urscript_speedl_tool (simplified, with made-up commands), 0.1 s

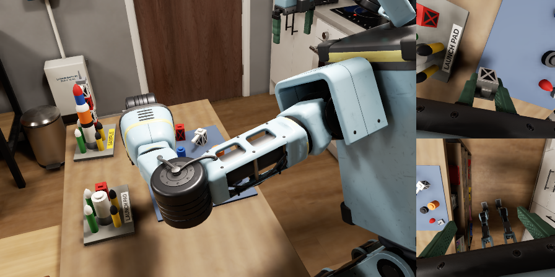R 229 425 1106, 0 100 0, 85 0 52, 110. L -183 665 766, 0 100 -1, 90 0 43, 29. Base. Camera 768, -3 58 81, 100 6 0

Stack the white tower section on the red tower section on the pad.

right: speedl(in_tool([0.000, 0.000, 0.000, 0.00, 0.00, 0.00]), a=5)
right: rq_move(0)
left: speedl(in_tool([0.098, -0.183, -0.072, 0.08, 0.04, 0.24]), a=5)
left: rq_move(255)
set_base([0.000, 0.000, 0.00])
